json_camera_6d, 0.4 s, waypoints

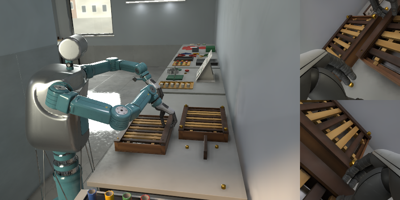R 102 141 1448, 3 95 32, 98 3 -19, 25, tips 16 26 125, 24 66 126, 6 65 125. L 33 -4 1692, 4 94 33, -90 -11 43, 39, tips 15 -20 125, 24 -73 126, 6 -74 126. Base. Camera 686, -4 -94 -33
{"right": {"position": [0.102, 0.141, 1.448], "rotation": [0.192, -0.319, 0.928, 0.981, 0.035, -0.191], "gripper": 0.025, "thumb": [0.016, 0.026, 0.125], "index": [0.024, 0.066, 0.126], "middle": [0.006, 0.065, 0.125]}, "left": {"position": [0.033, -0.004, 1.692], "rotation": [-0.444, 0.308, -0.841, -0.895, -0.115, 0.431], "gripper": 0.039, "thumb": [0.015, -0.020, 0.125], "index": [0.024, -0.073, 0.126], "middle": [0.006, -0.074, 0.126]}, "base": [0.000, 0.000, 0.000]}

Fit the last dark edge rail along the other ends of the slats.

{"right": {"position": [0.102, 0.144, 1.450], "rotation": [0.192, -0.320, 0.928, 0.981, 0.034, -0.192], "gripper": 0.010, "thumb": [0.016, 0.044, 0.120], "index": [0.023, 0.058, 0.124], "middle": [0.006, 0.057, 0.122]}, "left": {"position": [0.033, -0.004, 1.692], "rotation": [-0.445, 0.308, -0.841, -0.895, -0.115, 0.431], "gripper": 0.039, "thumb": [0.015, -0.020, 0.125], "index": [0.024, -0.074, 0.126], "middle": [0.006, -0.074, 0.126]}, "base": [0.000, 0.000, 0.000]}
